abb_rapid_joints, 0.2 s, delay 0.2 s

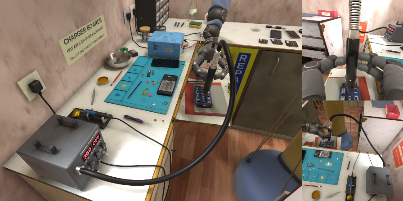R joints 44 83 -96 121 9 17 138, 532 -292 948, 46 81 -36, 87 -49 1, 26, tips 0 -26 158, 15 22 159, -15 22 160. Torso joints 853. Base. Camera 943 228 1382, -21 -72 -66, -95 31 -4
MoveAbsJ [43.9,83.5,-96.4,121.3,9.2,16.9,138.2], vmax, fine, tool0;
g_MoveTo 25.6;
Set_thumb [0.0,-26.2,158.3];
Set_index [15.2,21.6,159.2];
Set_middle [-15.2,22.2,159.8];
Set_torso [853.1];
Set_base [0.0,0.0,0.0];

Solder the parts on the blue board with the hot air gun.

MoveAbsJ [43.8,81.6,-95.9,121.4,9.2,14.9,138.4], vmax, fine, tool0;
g_MoveTo 11.2;
Set_thumb [0.0,-14.1,153.3];
Set_index [15.2,9.2,152.0];
Set_middle [-15.2,12.0,155.7];
